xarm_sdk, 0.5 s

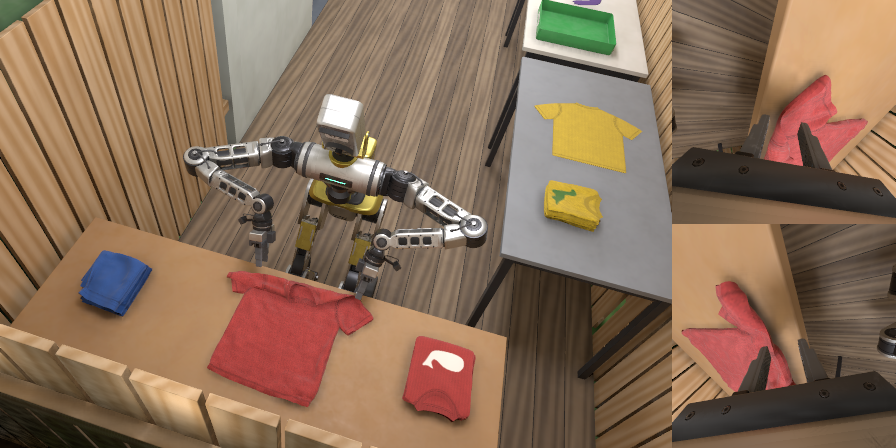R 378 -169 821, 49 17 -85, -87 6 -49, 39. L 379 189 818, 54 -13 -83, 84 12 53, 41. Base. Camera 1313 291 2322, -61 -14 -78, -31 95 7
right.set_servo_cartesian([377.7, -169.1, 820.8, -150.2, 10.0, -88.0])
right.set_gripper_position(301)
left.set_servo_cartesian([378.9, 189.0, 817.9, 147.5, 10.0, 91.9])
left.set_gripper_position(314)
base.move(0.0, 0.0, 0.0)

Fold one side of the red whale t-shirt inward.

right.set_servo_cartesian([382.7, -167.3, 840.2, -152.7, 7.7, -83.4])
right.set_gripper_position(435)
left.set_servo_cartesian([382.7, 188.5, 837.2, 150.5, 7.3, 87.9])
left.set_gripper_position(360)
base.move(-0.1, 0.0, 0.0)
